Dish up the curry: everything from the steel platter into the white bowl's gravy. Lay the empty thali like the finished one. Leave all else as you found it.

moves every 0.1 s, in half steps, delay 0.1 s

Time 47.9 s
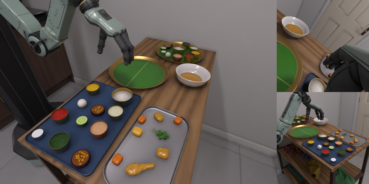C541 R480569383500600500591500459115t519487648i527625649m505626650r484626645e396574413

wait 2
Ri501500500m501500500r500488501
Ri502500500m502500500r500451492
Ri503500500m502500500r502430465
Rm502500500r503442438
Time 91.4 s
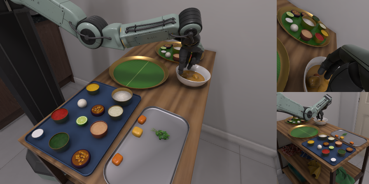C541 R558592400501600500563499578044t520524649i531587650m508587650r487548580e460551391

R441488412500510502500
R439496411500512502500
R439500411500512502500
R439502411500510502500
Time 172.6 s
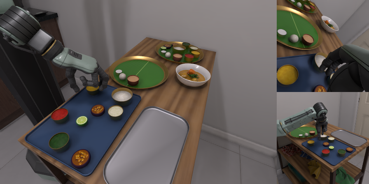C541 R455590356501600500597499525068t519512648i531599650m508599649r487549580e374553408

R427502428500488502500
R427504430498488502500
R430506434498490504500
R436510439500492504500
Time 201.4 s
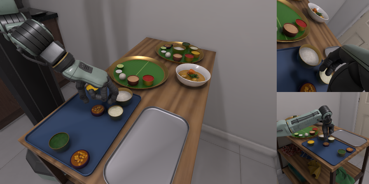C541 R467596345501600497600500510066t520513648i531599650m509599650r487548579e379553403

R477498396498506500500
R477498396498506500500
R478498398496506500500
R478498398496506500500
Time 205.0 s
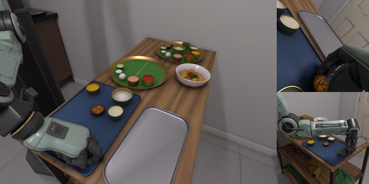C541 R461610300500600494600501502050t520521648i531589650m509590650r487549578e392546374

R503460512r500500497
R506450536i500497500r500500497
R512448563r500500497
R516460585502498500500r500501497
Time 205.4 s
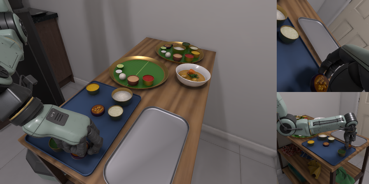C541 R462601306500600494600500502049t520521648i531588650m509590649r487549573e391547377

R518476601502496500500
R519490605500494500500r500501498
R521496606500492500500
R521500606502492500500r500501498
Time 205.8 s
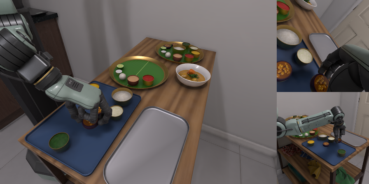C541 R467596328500600494600500506048t520522648i531588650m509589649r487550571e387551391

R519500607502494500500
R519500607502494500500
R521500606502492500500
R521502606502492500500
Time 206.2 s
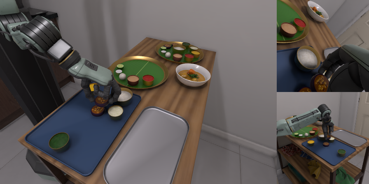C541 R471596351500600494599501511048t520522648i531588650m509589649r487551569e380553402

R519502607502494500500
R519500607502494498500
R521498604502492498500
R519500605502492500500
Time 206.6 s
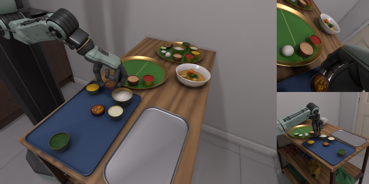C541 R475596375500600494599501516048t520522648i531588650m509589649r487551569e373553409

R519500607502494500500
R521500606502494498500
R521500606502492498500
R521500606502492500500
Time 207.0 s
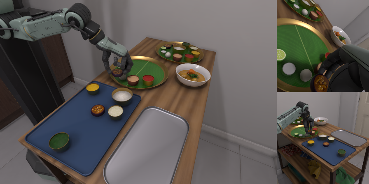C541 R480596399501600494598501521048t520522648i531588650m509589649r487551569e369553409

R521500604502494500500
R521500604502494500500
R521502606504494498500
R520504602504494498500
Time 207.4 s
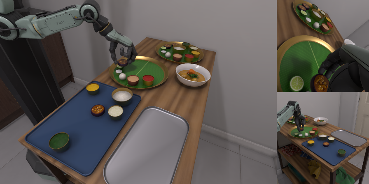C541 R484596422501600494597501526048t520522648i531588650m509589649r487551569e371553408

R517508593502496500500
R512514569
R509518543
R506510519
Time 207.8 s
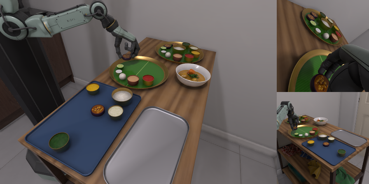C541 R488598440501600494596500528048t520522648i531588650m509589649r487551569e377553408

hold
hold
hold
hold
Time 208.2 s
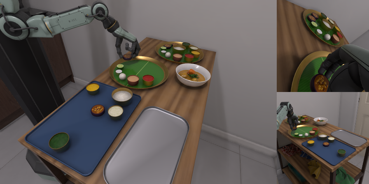C541 R488599442501600495596500528048t520522648i531588650m509589649r487551569e378553409

R496514502500498500500
R495528505t501506500m499497500
R496536502
R498536500
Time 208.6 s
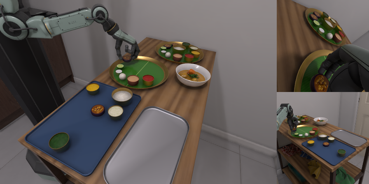C541 R487603442501600495596500528048t520522649i531588650m508589650r487551569e377553409

R500532500
R500524500
R500512500
hold
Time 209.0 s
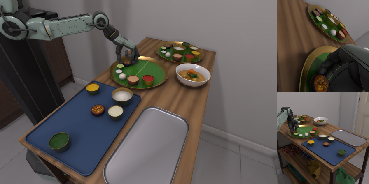C541 R487610442501600495596500528048t520522649i531588650m508589650r487551569e376553408

hold
Rt500503500i500499500m500498500
Rt500499500i500499500m500499500
Ri500501500m500501500
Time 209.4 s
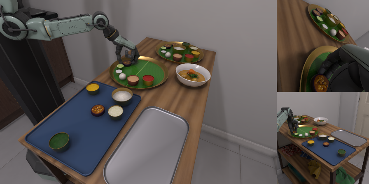C541 R487610442501600495596500528049t520522649i531589650m508590650r487551569e376553408

Rt500499500
Ri500502500m500502500
Rt500499500i500502500
Rt500495500i500505500m500505500r500500501
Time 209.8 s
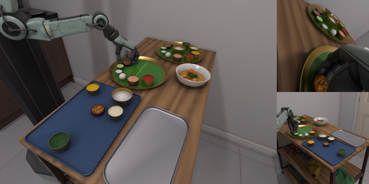C541 R487610442501600495596500528052t520520649i531590650m508591650r487551569e376553408

Rt500492500i500508500m500508500r500499505
Rt500491500i500509500m500509500r500499506
Rt500495500r500499507
Rr500499506
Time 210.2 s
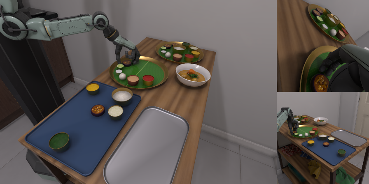C541 R487610442501600495596500528069t520512649i531599650m508600650r487550574e376553408

hold
Ri500501500
hold
R500490498
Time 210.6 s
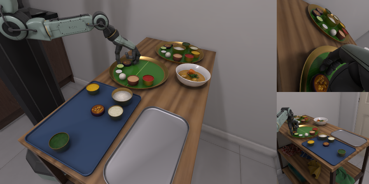C541 R487610442502600495596500528072t520511649i531601650m508602650r487549579e376553408

R500470496
R500448484
R500430464500502500500
R497432438502506500500
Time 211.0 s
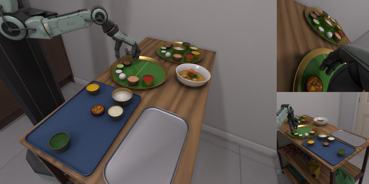C541 R487601440502600495596500528072t520511649i531601650m508602650r487549579e376553408

R494448414502512502500
R494468400502514502500
R493484392500516502500
R493494390500516502500
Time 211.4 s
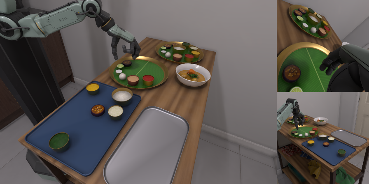C541 R486591421501600497598499520072t520511649i531601650m508602650r487549579e374553408

R495498390500516500500
R495502390500516500500
R493502390500516502500
R493502390500516502500
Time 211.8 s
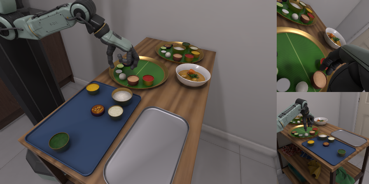C541 R485591397501600499600499508072t520511649i531601650m508602650r487549579e373553408

R495502390500516500500
R495502392500514500500
R494502398500512502500
R494504414500508502500
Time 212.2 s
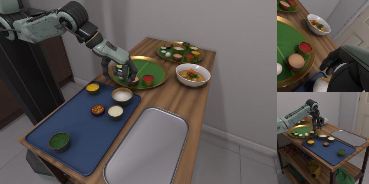C541 R483591373500600500600500497072t520511649i531601650m508602650r487549579e377553407

R497508438498504500500
R498508464
hold
R500500498
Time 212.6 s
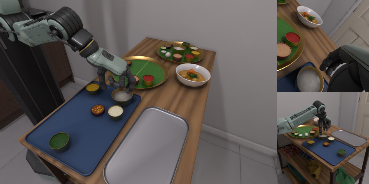C541 R482592361500600500600500494072t520511649i531601650m508602650r487549579e381553403

hold
hold
R506504503t500496500i500504500m500504500
R511508509t500493500i500507500m500507500
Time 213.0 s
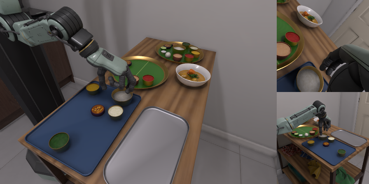C541 R482592361500600500600500494072t520511649i531602650m508602650r487549579e381553403

R513508510t500490500i500510500m500510500
R513508510t500490500i500509500m500509500
R511510509
R509512507
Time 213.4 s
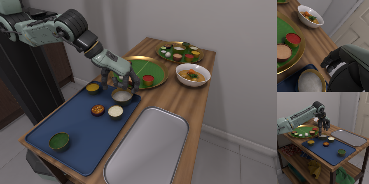C541 R485594363500600500600500494095t520499649i531613650m508613650r487549579e382553403

R509514507
R509514505
R506516503500502500500
R502518504
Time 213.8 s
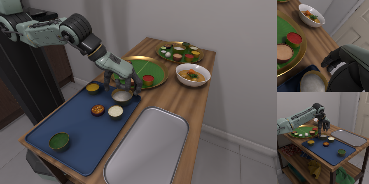C541 R487598364500600500600500494098t520497649i531614650m508614650r487549579e383553403

R500526502
R500532500
R500530500
R500524500
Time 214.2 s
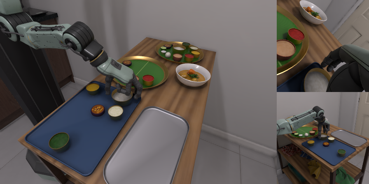C541 R488604364500600500600500493098t520497649i531614650m508614650r487549579e383553403

R500514500
hold
R498500500
hold
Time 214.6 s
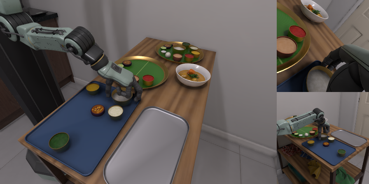C541 R488606364500600500600500493098t520497649i531614650m508614650r487549579e382553403

R500500500t500501500i500498500m500499500
Rt500504500i500495500m500496500
hold
Rt500504500i500495500m500496500
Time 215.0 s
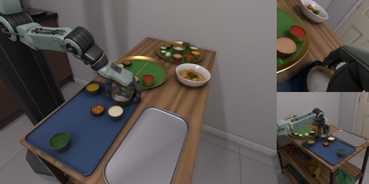C541 R487606364500600500600500493092t520500649i531611650m508612650r487549579e382553403

Rt500504500i500495500m500495500
Ri500495500
Rt499503500i500495500m500495500
Rt499503500i500495500m500495500
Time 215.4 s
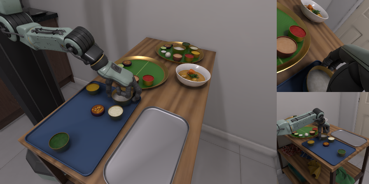C541 R487606364500600500600500493083t520504649i531605650m508607650r487549579e382553403

Rt500499500i499500500m500495500
Ri499500500m500500499
Rt500504500i500498500m500499499
Rt500509500i500496500m500497499r500500497
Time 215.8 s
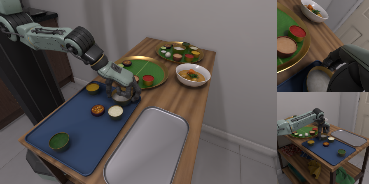C541 R488606364500600500600500493081t519503649i530603650m508604650r487549579e382553403

R500496500t500511500i500494500m500495500
R500480504r500500496
R504462514i499493500m500493499r500500497
R513454539t501510500r500500497
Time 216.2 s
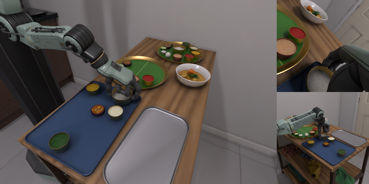C541 R488603365500600500600500493078t519506649i531602650m508603650r487549575e382553404

R518454566r500500497
R522466586m500495500r500501497
R528478597r500501497
R528490601502498500500
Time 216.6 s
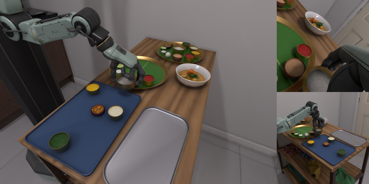C541 R492595381500600499600500493078t520505649i530602650m508603650r487549571e382553405

R528494601r500501497
R528498601
R530498601
R528500597t500510500r499501499
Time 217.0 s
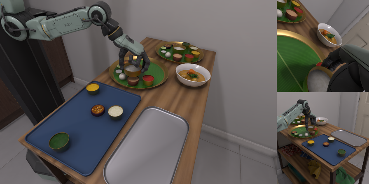C541 R498594403500600500600500494078t520506649i530602650m508603650r487551568e383553407

R525502590
R518504568
R511506545
R505504522502500498500
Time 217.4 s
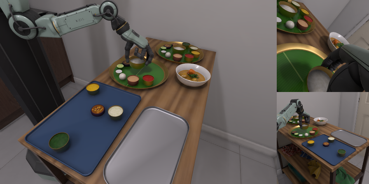C541 R503595421500600500600500494078t520505649i530602650m508602650r486551567e388552409

R501500506
hold
hold
R504512498
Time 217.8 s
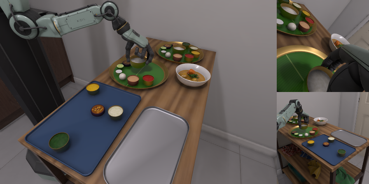C541 R504596423500600500600500494078t520505649i530602650m508602650r486551567e389552410

R506526497
R504532498
R500532498
R498530500
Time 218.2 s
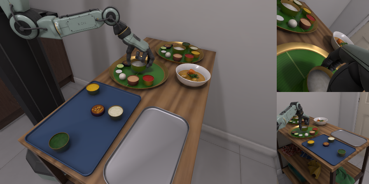C541 R505602422500600500600500494078t520505649i530602650m508602650r486551567e389552410

R498522500
R500510500
R500502500
hold
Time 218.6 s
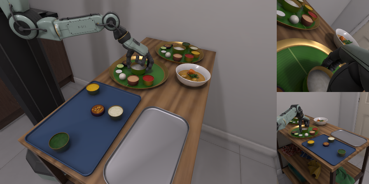C541 R505606422500600500600500494078t520505649i530602650m508602650r486551567e389552410

hold
Rt500508500i500496500m500496499
R500500500t500503500i500499500m500499500
Rt500499500i500501500m500501500
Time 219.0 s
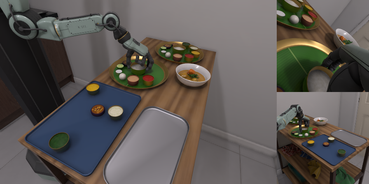C541 R504606422500600500600500494078t520505649i531602650m508602650r486551567e388552410

hold
Rt500499500i500501500m500501500
Ri500501500m500501500
Rt500497500i500503500m500503500
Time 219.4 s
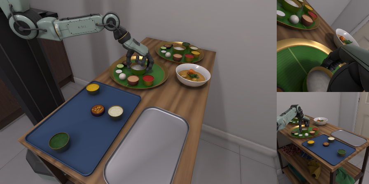C541 R505606422501600500600499494082t520503648i531603650m508604650r486551567e389552410

Rt500494500i500508500m500508500r500499503
Rt500496500m500507500r500499506
Rt500499500r501499506
Rt500502500r501499507
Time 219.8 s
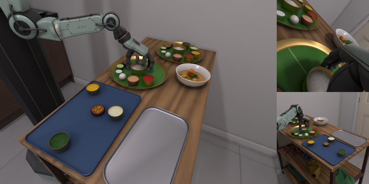C541 R505606422501600500600500494094t520498648i531611650m508611650r486550572e389552410

Rr500499506
R500496500r500499505
R500480498
R498460496
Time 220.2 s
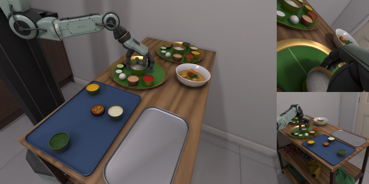C541 R504605422500600500600500494093t520500648i531611650m508612650r486549579e389552410

R490448481
R479448460500496502500
R466460436500490502500
R457476414498482500500
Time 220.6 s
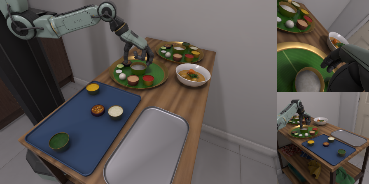C541 R501594416500600500600500496093t520500648i531611650m508612650r487549580e387553409

R453490407500476500500
R452498405500474502500
R452500405498472502500
R452502405498472502500
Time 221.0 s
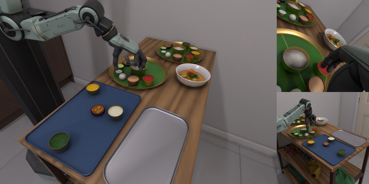C541 R491592396500600500599500514093t520500648i531611650m508612650r487549580e380553407

R452502405500472502500
R452500405500472502500
R452500403498472502500
R452500405498472502500
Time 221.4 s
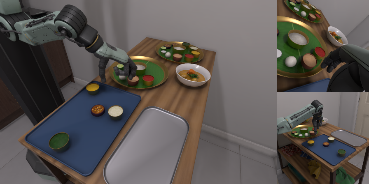C541 R480592375501600501593499536093t520500648i531611650m508612650r487549580e381553404

R452502405498472502500
R454502405498474502500
R455506409498478502500
R458510416498482504500
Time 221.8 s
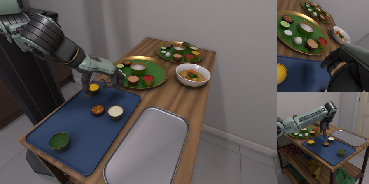C541 R469592354501600500584499554093t520500648i531611650m508612650r487549580e387552395

R468514437498490504500
R481516462
R492512483
hold
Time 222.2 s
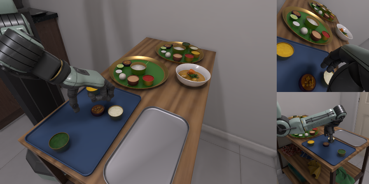C541 R463595342500600500580500560093t520500648i531611650m508612650r487549580e390550387

hold
R502500500500500500500
hold
R500502502t500503500i500499500m500499500
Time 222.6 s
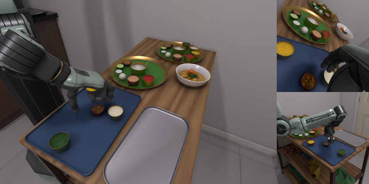C541 R463595342500600500580500560093t520500648i531611650m508612650r487549580e390550387

R501506508t500506500i500495500m500495500
R504512516t500509500i500492500m500492500
R504516518t500506500i500490500m500490500
R502518518t500505500i500496500m500495500
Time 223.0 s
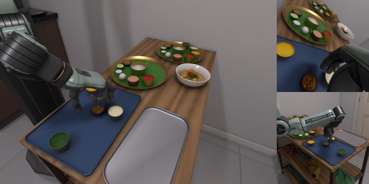C541 R464597344500600500580500559079t520507648i531605650m508605650r487549580e390550388

R504518516t500505500i500496500m500495500
R504520514t500501500i500499500m500499500
R501522510t500505500i500497500m500497499r500500499
R501522508t500502500m501499500r500499500
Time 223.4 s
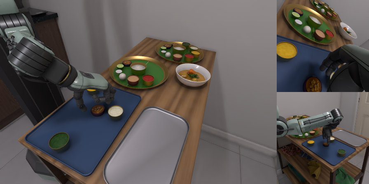C541 R464602347500600500580500559070t520511648i531600650m508600650r487549580e389551390

R501524506t500504500m500498500
R500526504t499500500m500499500r500500501
R500526502
R500524500t500499500
